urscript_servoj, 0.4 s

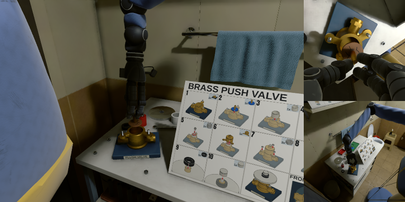R joints 93 15 -118 102 -64 13 -49, 610 26 952, -27 1 -96, -69 -70 19, 1, tips 0 -13 176, 15 13 178, -15 8 177. Torso joints 878. Camera 69 -281 1276, 84 36 -42, 37 -93 -4
servoj([1.6272, 0.2620, -2.0539, 1.7808, -1.1174, 0.2264, -0.8499])
rq_move(253)
set_thumb([0.000, -0.013, 0.176])
set_index([0.015, 0.013, 0.178])
set_middle([-0.015, 0.008, 0.177])
set_torso([0.878])

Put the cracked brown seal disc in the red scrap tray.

servoj([1.6250, 0.2680, -2.0508, 1.7740, -1.1180, 0.2307, -0.8398])
rq_move(255)
set_thumb([0.000, -0.010, 0.175])
set_index([0.015, 0.009, 0.177])
set_middle([-0.015, 0.007, 0.177])
